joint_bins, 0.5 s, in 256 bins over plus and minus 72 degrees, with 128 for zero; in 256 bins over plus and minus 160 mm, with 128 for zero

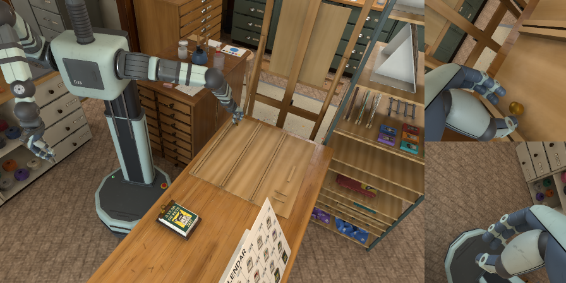R joints 147 -13 26 117 11 -30 113, 404 -44 263, 0 51 -86, 1 -86 -51, 14, tips 12 25 105, 20 52 105, 6 52 105, -8 34 55. L joints 124 95 -74 81 -8 15 61, -217 622 40, 1 0 -100, 83 -56 1, 28, tips 13 -19 104, 20 -60 106, 5 -59 105, -8 -34 55. Torso joints 822. Base. Camera 986 643 1048, -70 -9 -71, -17 98 4

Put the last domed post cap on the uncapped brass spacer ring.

128 128 128 128 128 128 128 47 128 128 128 128 128 128 128 128 128 128 128 128 129 129 129 126 130 127 128 88 128 128 128 128 128 128 128 128 128 128 128 128 128 128 128 128
